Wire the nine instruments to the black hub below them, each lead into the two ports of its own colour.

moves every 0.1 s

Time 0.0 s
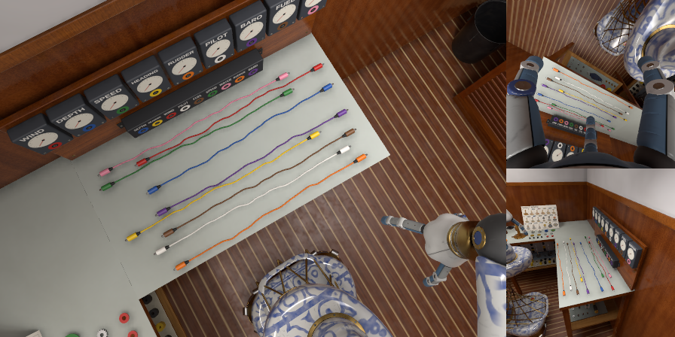C580 R583696248501600500414501448142t500418647i571541647m429541647e571642168

hold
B504500498
B513500495
B524500491
B532501488
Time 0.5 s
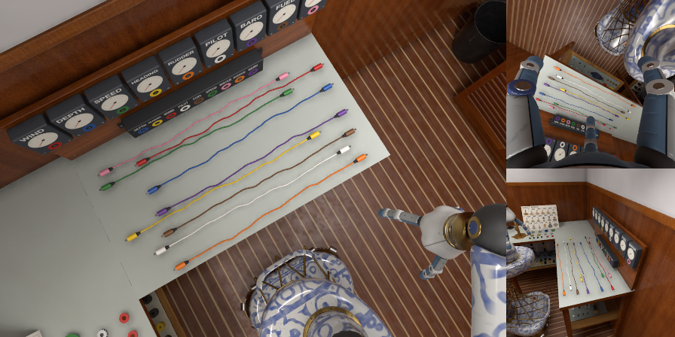C580 R581696253500600500413501450142t500418647i571541647m429541647e569642171

B533501487
B526500489
B513500495
hold
hold
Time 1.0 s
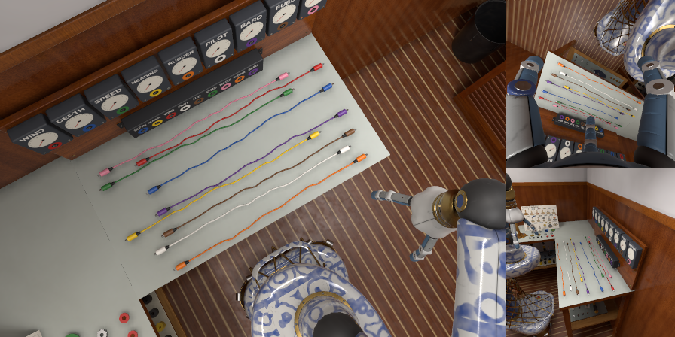C580 R578696260501600500412501452142t500418647i571541647m429541647e563642180

hold
hold
hold
hold
R496502504499502500500t500504500i496498500m504498500
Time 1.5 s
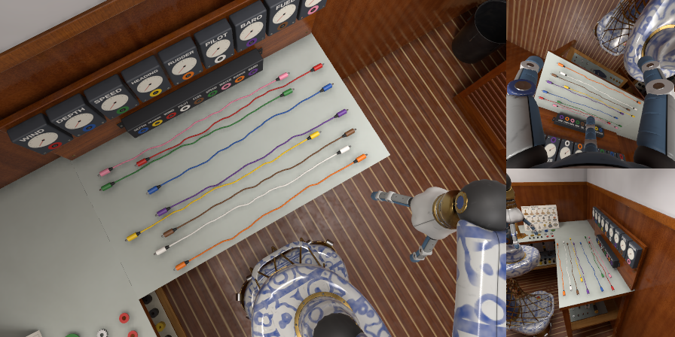C580 R578696260501600500412501452142t500418647i571541647m429541647e563642180

R491504509498504500500t500510500i492495500m508495500
R482508515496507500500t500512500i490494500m510494500
R473512519494510501500t500510500i491495500m509495500
R464517519493512501500t500507500i491495500m509495500
R457520516492514502500t500505500i491495500m509495500
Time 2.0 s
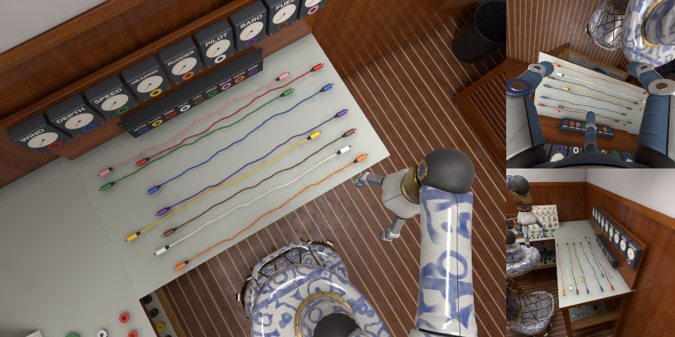C580 R565702268499600490406496467115t500434647i556533647m444533647e554640192

R454521511493516502500t500505500i491495500m509495500
R452521507495516502500t500506500i491495500m509495500
R451522505496516502500t500507500i491495500m509495500
R451522504497515502500t500508500i491494500m509495500
R450522505499516501500t500508500i490494500m510494500
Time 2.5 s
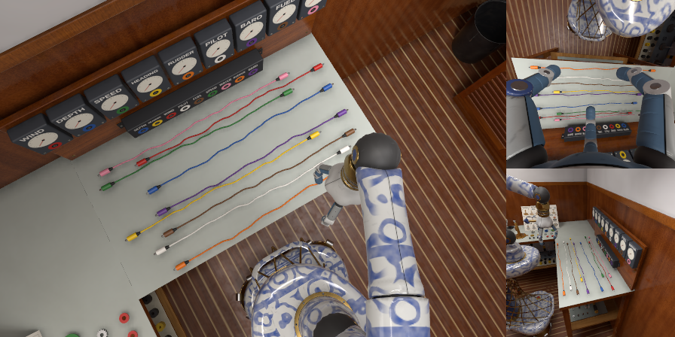C580 R539714272493598483400492496088t500444647i543525647m457525647e545639201

R450522504500516501500t500508500i490494500m510494500
R451522504501516500500t500508500i489494500m510494500
R451522504502516500500t500508500i489494500m511494500
R450521504503516499500t500511500i489494500m511494500
R451521504503515498500t500512499i488493499m511493499
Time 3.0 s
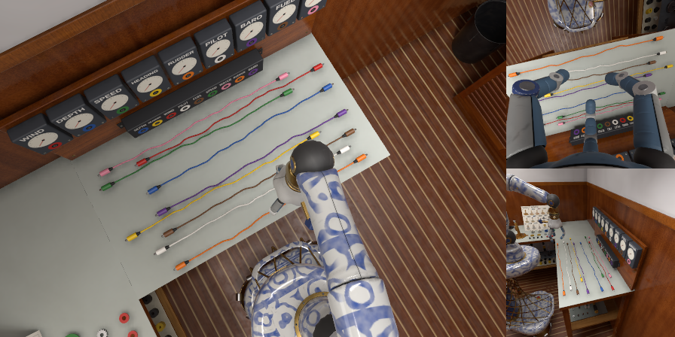C580 R514726274490599488403494524054t500458647i527516647m472516647e539640205

R450522504503515498500t500513499i489493499m511493499
R450522504503514499500t500513500i489494500m511494500
R450521504503514499500t500512500i496498500m504498500
R451521505502513500500t500512500i496498500m505498500
R450522507501512501500t500507500m502499499e466510513
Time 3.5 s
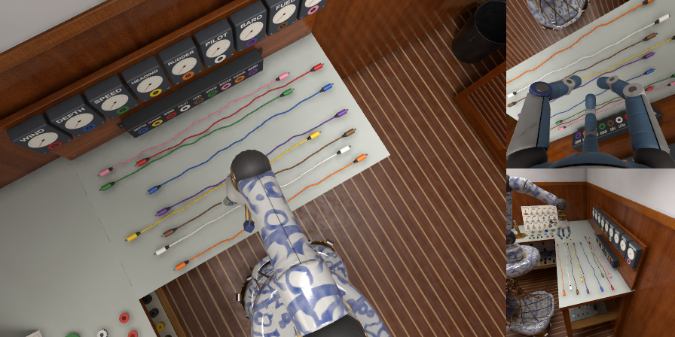C580 R488737276491599493412495547025t500477647i517510647m483510647e526642211

R451522508500511502500t500509496i484491493m516491493e464513513
R451522511499510504500t500502500i499499500m501499500
R453522513499509506500t500503499i496498498m503498499
R453522516498508508500t500515494i485491490m514492490
R454522517497508510500t500499501i504502502m496502502
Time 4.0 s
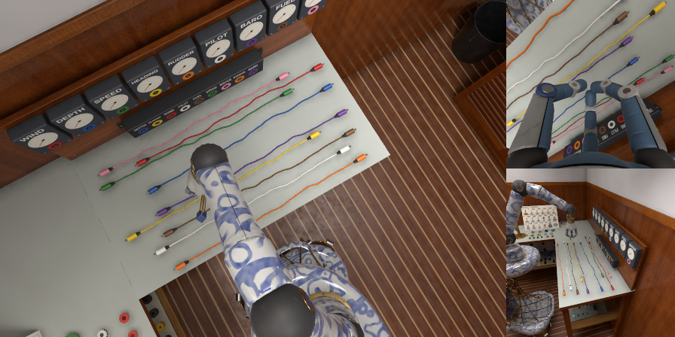C580 R463749283482598491422491562000t500489643i505502642m494503642e508651221

R454522518497507512500t500500501i501501501m500500501
R455522518497506513500t500494504i509507505m492506505
R454522518496505515500
R454522518496504516500i505503502
R454522519496503517500
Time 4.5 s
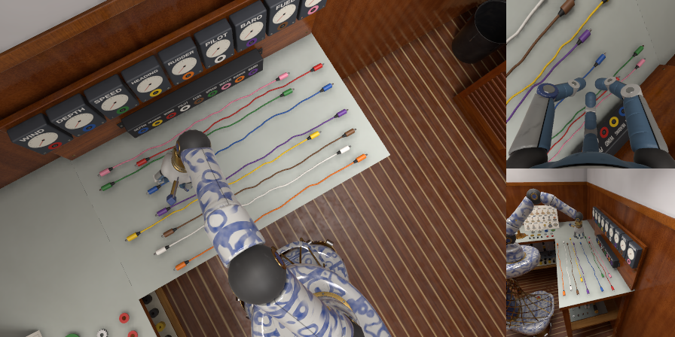C580 R439761291459590486432480570017t500483647i514509647m486508647e499664235

R454523519497503517500
R455523519497503518500
R455523518496503519500e493538529
R454523518496503519500
R454523518497502519500
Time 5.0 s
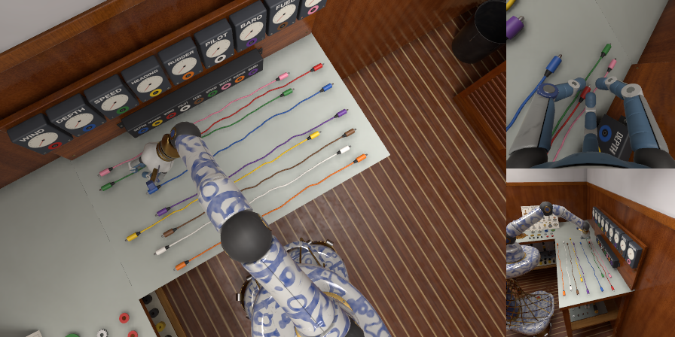C580 R414774300434573482443467576018t500483647i515509647m485509647e494683250

R458520517497502517500
R464517515498502515500
R474512510499502512500
R484507507500501508500
R492502505500500505500
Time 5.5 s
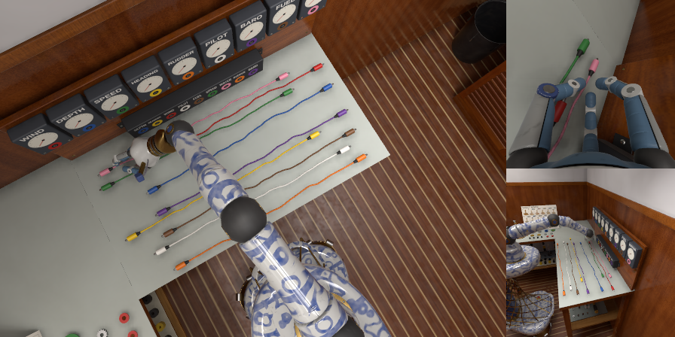C580 R400780306421558482452460578018t500483647i515509647m485509647e493704259

hold
hold
hold
hold
hold
R495502499
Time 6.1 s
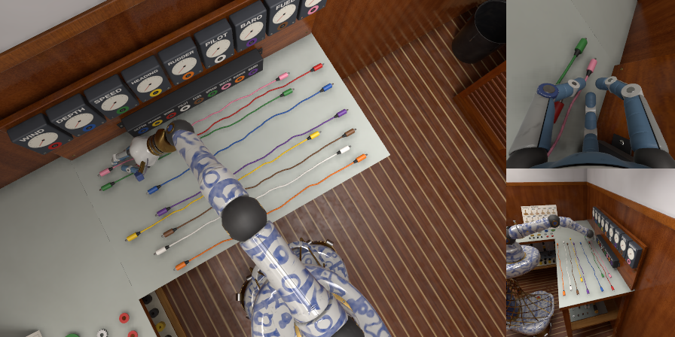C580 R400780306420557482453459578018t500483647i515509647m485509647e493706260

R490506498500501500500
R484510497
R482512497501501500500
R486512498
R491511499
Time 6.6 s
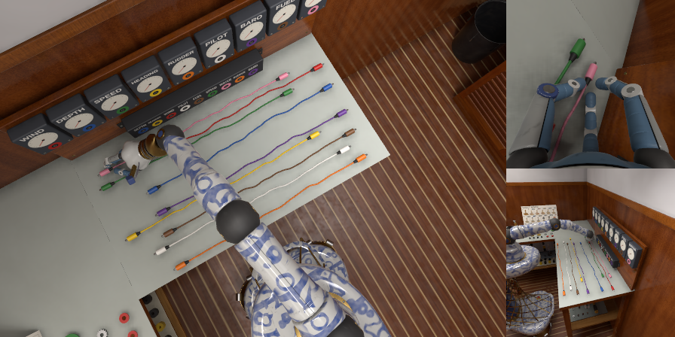C580 R392786305420558483453459578018t500483647i515509647m485509647e489713258

R497509500
R499505500
hold
R500503501t500498501
Rt500503501i496497500m504497500
hold
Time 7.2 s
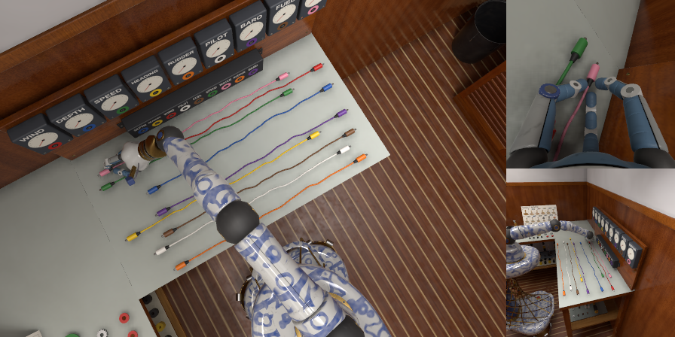C580 R392787305420557483454459578013t500487646i513508647m488508647e489716258

Rt500503501i496497500m504497500
Rt500504501i495497500m504496500
Rt500504501i495497500m504497500
Rt500504501i495497500m505496500
Rt500506499i495497499m506496499
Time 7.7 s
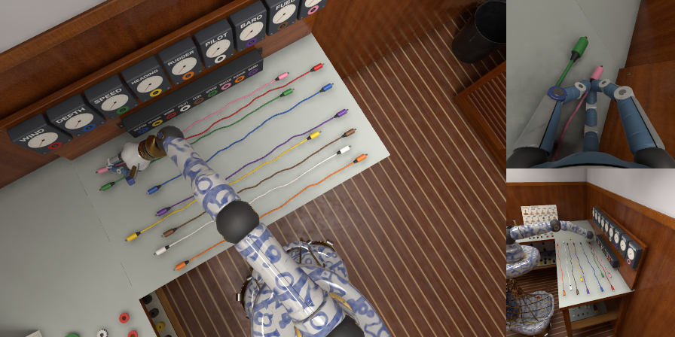C580 R392788305420557483454459578002t500492648i507504647m491506648e489716258

Rt500507499i494497499m506495498
Rt500503499i494497499m502497498
Ri494496499
Rt500510495i490494494m512491493
hold
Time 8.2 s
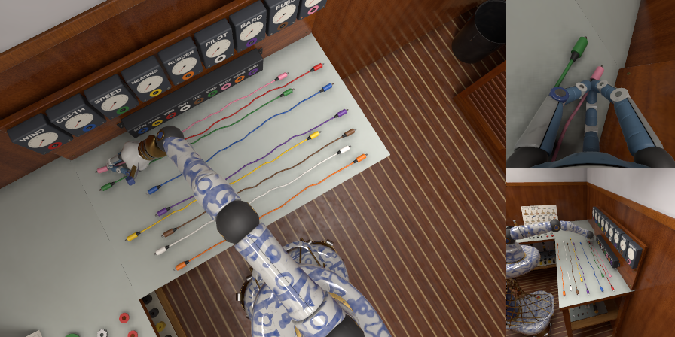C580 R392788305420557483454458578000t500493648i505504648m492507648e489716259

R500499500
R500495500
R500489500
R501484500
R501485500
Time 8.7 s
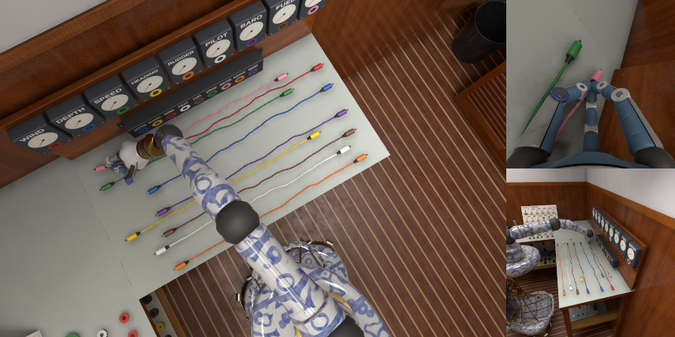C580 R392783305420557483454458578000t500493648i503504647m492506648e489713258

Rt500510495i492494494m512491493
Rt500511494i491493493m513491492
Rt500510495i492494495m511492493
Rt500509495i493494495
hold
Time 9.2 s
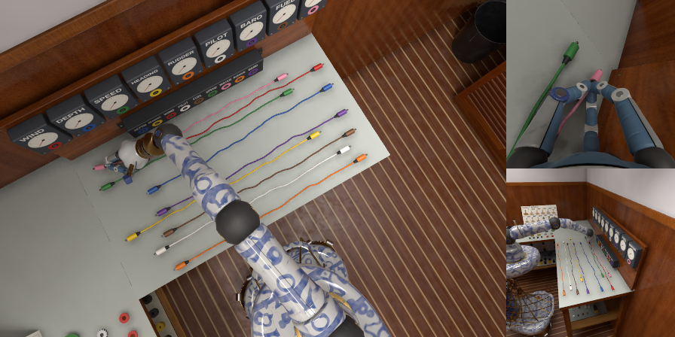C580 R392782305420557483454459578000t500493648i503504647m492506648e489712258

R500499500
R501498500500501500500
R502497500500503499500
R504494500500507498500
R507491500500512498500
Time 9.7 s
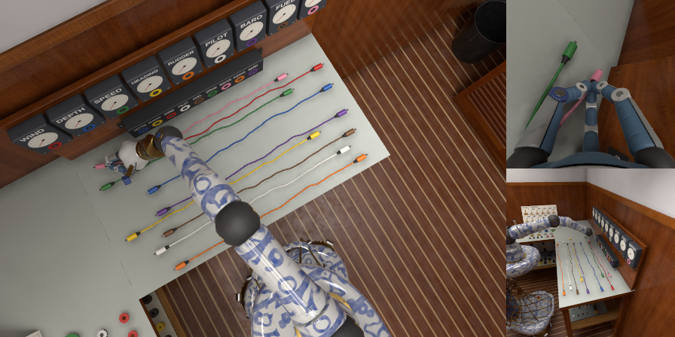C580 R393780305420559489459459581000t500493648i503503647m492506648e489707257

R509487500500515498500
R511486500500517497500e503459485
R511485500500518496500
R511484500500519496500
R512484500500519496500
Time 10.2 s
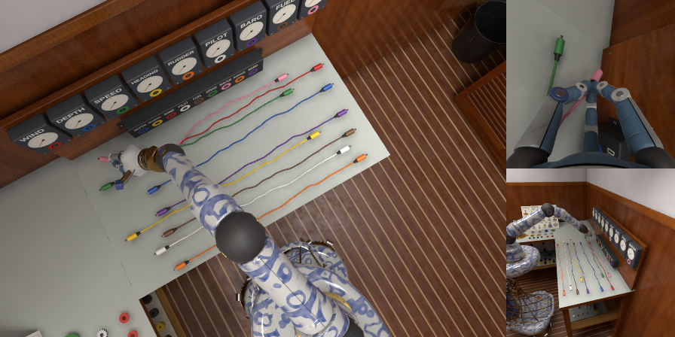C580 R398773306423563514484461591000t500493648i503503647m492506648e491687250

R512484500499520496500
R511484500499519496500
R512484500499519496500
R513483500499519496500t500509496i494495496m510493494
R513483501498519497500i493495496m511492494
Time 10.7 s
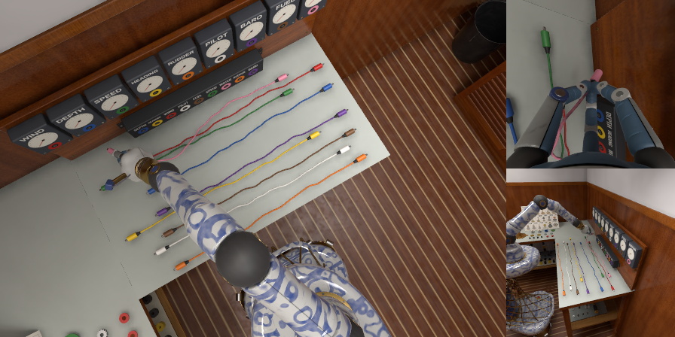C580 R405765307436568536513463592000t500493648i503503647m492506648e493674241

R513483501498519497500
R513483501498520497500t500510495
R514480501499520498500i492494494m512492492
R515477501499520498500t500512494i491493494m513491492
R518477503499520498500i490493493m514490491
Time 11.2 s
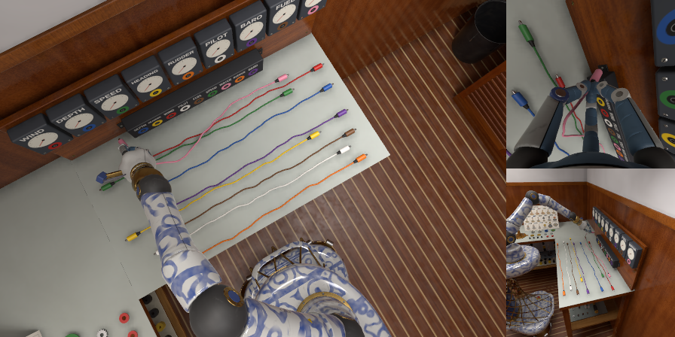C580 R413755308454572553543466584000t500493648i503503647m492506649e482670218

R520477502499520498500t500513493m515490490
R526482503500519499500t500512494m514491491
R533489504501519500500t500510495i493495495m511492493
R541498505502517500500
R547506505502514500500
